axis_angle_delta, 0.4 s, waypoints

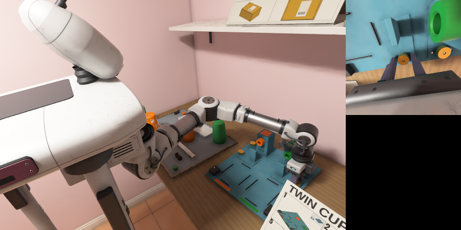R 760 -237 835, 0 0 -100, 99 13 0, 37. Base. Camera 141 -530 1508, 37 80 -48, 86 -48 -15

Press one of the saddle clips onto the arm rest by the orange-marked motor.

position: 0.0 0.0 3.0; rotation: -0.20 0.01 -0.98 0.1
base: 0.0 0.0 0.0
